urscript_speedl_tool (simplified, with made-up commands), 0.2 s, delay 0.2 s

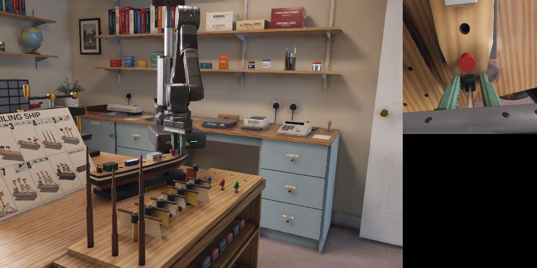R -81 300 1285, 3 100 4, -77 0 64, 30. Base. Camera 403, 0 18 98, 100 -3 0

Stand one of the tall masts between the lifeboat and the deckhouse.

speedl(in_tool([-0.001, 0.000, -0.020, 0.00, 0.00, 0.00]), a=5)
rq_move(186)
set_base([0.000, 0.000, 0.00])
